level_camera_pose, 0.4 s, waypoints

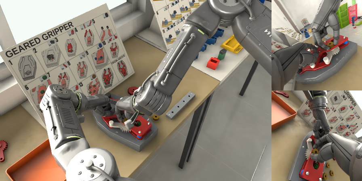R -22 625 468, 1 100 0, -68 1 73, 17, tips 15 24 104, 20 53 105, 5 55 104, -8 34 52, -17 33 48. L -78 648 499, 36 93 -5, -68 22 -70, 0, tips 27 -65 79, 24 -93 102, 4 -33 53, -8 -32 49, -19 -32 46. Base. Camera 701, 1 72 69, 100 -1 0
R494656367501600500432501573017t500500500i500500500m500500500r500500500l500500500 L480662375536593495432522430000t500500500i500500500m500500500r500500500l500500500 B500500500

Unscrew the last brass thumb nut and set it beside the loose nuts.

R495656367500600500401500488000t498510497i500496499m500495498r500500497l500501497 L481663375535594494432521430000i498507501l500500501
